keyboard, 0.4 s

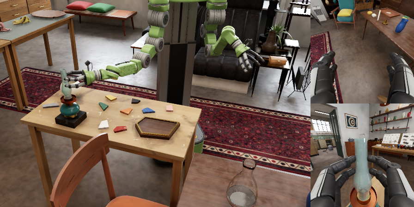R -453 678 1362, -91 1 -41, -41 1 91, 24, tips 18 -21 145, 18 19 145, -18 23 145, -18 -25 146. L 600 662 1571, 58 58 -57, -70 1 -71, 126, tips 18 74 147, 18 -74 147, -18 -74 147, -18 74 147. Base. Camera 1713, 1 51 86, 100 -2 0

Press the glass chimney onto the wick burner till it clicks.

R> d1 f6 w1 x15
